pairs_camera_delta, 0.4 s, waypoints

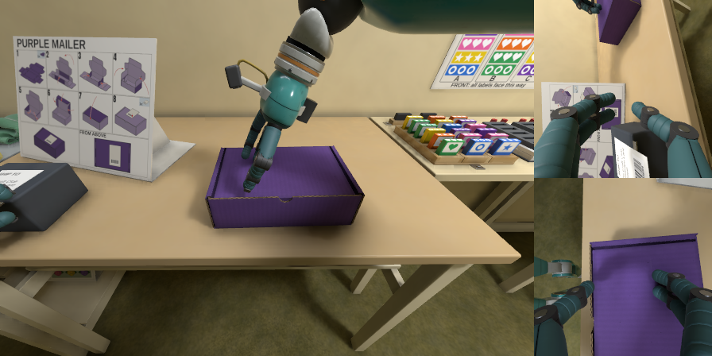R -26 -20 326, -41 76 50, -3 -56 83, 74, tips 0 -46 145, 12 45 146, -12 47 146. L -349 36 247, 48 -14 86, -14 96 24, 20, tips 0 20 146, 12 -18 147, -12 -18 146. Base. Head 0 38. Camera 1044, 0 -79 -61

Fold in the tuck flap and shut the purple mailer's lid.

R: position x=+0 y=+3 z=+1 rotation rx=-0.5 ry=+0.0 rz=-0.1 grip=-1 index index_x=+0 index_y=+1 index_z=+0 middle middle_x=+0 middle_y=-3 middle_z=+1 | L: position x=-98 y=+25 z=-22 rotation rx=+1.4 ry=-2.1 rz=-5.3 thumb thumb_x=+0 thumb_y=+0 thumb_z=+0 index index_x=+0 index_y=+1 index_z=+0 middle middle_x=+0 middle_y=+0 middle_z=+0 | base forward=+0 left=+0 turn_left=+0.0
